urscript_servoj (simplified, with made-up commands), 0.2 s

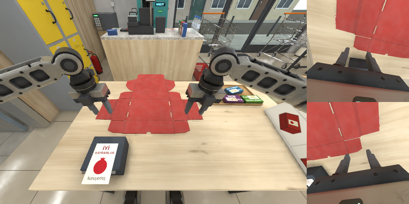R joints 73 49 -69 116 85 -98 66, 392 -169 113, 0 9 -100, -1 -100 -9, 50. L joints 75 56 -71 116 88 -95 58, 394 208 113, 0 -9 -100, 0 -100 9, 50. Torso joints 363. Base. Head 0 45. Camera 121 0 439, 71 0 -71, 0 -100 0
right: servoj([1.2760, 0.8489, -1.2035, 2.0283, 1.4905, -1.7026, 1.1446])
right: rq_move(139)
left: servoj([1.3032, 0.9748, -1.2351, 2.0229, 1.5327, -1.6620, 1.0194])
left: rq_move(138)
set_torso([0.363])
set_base([0.000, 0.000, 0.0000])
set_head([-0.0013, 0.7870])

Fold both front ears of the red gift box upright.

right: servoj([1.1904, 0.8380, -1.2542, 2.0213, 1.3874, -1.6226, 1.1383])
left: servoj([1.2224, 0.9641, -1.2903, 2.0201, 1.4359, -1.5704, 1.0208])
set_base([0.000, 0.000, 0.0001])
